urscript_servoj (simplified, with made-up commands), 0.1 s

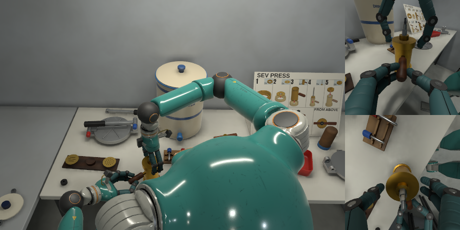R joints 91 30 -74 107 83 -89 -82, 357 27 118, -1 1 -100, -100 4 1, 76, tips 0 -47 145, 12 46 146, -12 46 147. L joints 5 33 -5 118 -87 67 -155, 342 113 78, 18 -92 -35, -98 -19 -1, 12, tips 0 15 144, 12 -14 145, -12 -13 146. Torso joints 469. Base. Camera -262 311 906, 66 -40 -64, -51 -86 1
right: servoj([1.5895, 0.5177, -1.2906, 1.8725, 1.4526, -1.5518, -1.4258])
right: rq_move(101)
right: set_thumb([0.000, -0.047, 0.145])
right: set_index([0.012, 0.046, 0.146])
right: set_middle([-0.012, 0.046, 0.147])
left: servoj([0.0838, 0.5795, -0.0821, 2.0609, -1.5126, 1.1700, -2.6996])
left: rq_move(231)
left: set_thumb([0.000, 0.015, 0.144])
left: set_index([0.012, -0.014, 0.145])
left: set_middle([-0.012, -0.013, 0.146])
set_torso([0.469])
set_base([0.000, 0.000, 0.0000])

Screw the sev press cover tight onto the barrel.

right: servoj([1.6049, 0.5171, -1.3064, 1.8674, 1.4647, -1.5428, -1.9010])
left: servoj([0.0827, 0.5804, -0.0809, 2.0617, -1.5120, 1.1700, -2.6994])
left: rq_move(255)
left: set_thumb([0.000, 0.003, 0.140])
left: set_index([0.012, -0.005, 0.142])
left: set_middle([-0.012, -0.002, 0.141])
